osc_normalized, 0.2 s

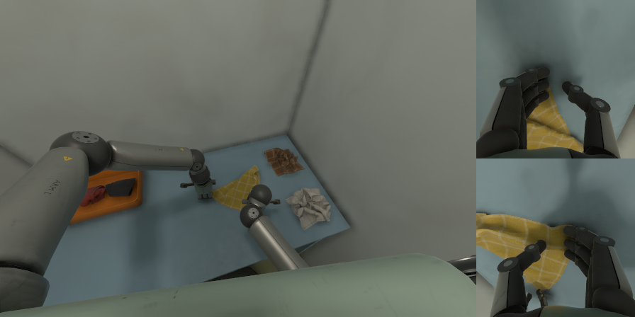R 445 -117 822, 26 0 -96, -96 7 -26, 28, tips 0 -25 145, 23 21 146, 0 21 146, -23 22 146. L 553 100 822, 24 4 -97, 97 -2 24, 20, tips 0 20 145, 23 -18 147, 0 -18 146, -23 -17 146. Base. Head -7 52. Camera 128 -8 1590, 61 -7 -79, -12 -99 0

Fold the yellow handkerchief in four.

[-0.009, 0.001, 0.001, 0.000, 0.000, 0.000, 0.39, 0.000, 0.000, 0.000, 0.000, 0.000, 0.000, 0.000, 0.006, 0.003, 0.000, 0.006, 0.002, 0.000, 0.000, 0.000, 0.000, 0.000, 0.000, 0.68, 0.000, 0.000, 0.000, 0.000, 0.000, 0.000, 0.000, 0.000, 0.000, 0.000, 0.000, 0.000, 0.000, 0.000, 0.000, 0.000, 0.000]
